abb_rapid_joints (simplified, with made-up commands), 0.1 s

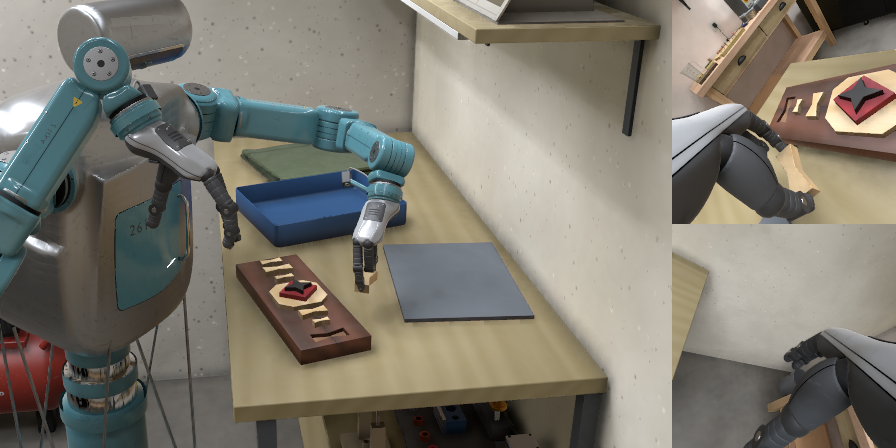R joints 98 60 -34 114 79 -115 42, 462 -329 1154, 0 0 -100, 100 0 0, 96, tips 15 -12 123, 21 106 124, 4 106 125. L joints 85 45 -73 98 100 -64 -36, 516 133 892, 0 -2 -100, -14 99 -2, 37, tips 15 -10 125, 16 -80 125, 6 -44 63. Torso joints 223. Base. Camera 1051 -1198 1588, -38 84 -38, 91 41 1
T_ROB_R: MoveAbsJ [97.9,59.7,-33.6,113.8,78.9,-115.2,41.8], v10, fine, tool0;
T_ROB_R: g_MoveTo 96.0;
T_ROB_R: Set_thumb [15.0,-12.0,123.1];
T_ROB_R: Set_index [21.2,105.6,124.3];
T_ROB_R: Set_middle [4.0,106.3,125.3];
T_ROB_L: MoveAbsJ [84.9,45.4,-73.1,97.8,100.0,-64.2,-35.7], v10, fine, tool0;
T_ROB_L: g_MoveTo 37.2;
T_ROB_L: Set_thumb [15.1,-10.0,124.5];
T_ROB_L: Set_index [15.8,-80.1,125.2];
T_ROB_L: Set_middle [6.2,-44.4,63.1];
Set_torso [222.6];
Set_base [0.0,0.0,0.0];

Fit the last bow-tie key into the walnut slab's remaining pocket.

T_ROB_R: MoveAbsJ [97.9,59.7,-33.5,113.8,79.0,-115.2,41.8], v10, fine, tool0;
T_ROB_L: MoveAbsJ [85.4,39.1,-72.8,93.0,102.6,-68.3,-43.1], v300, fine, tool0;
T_ROB_L: g_MoveTo 21.8;
T_ROB_L: Set_thumb [16.5,-28.9,122.5];
T_ROB_L: Set_index [17.3,-61.6,122.3];
T_ROB_L: Set_middle [6.3,-44.5,63.0];
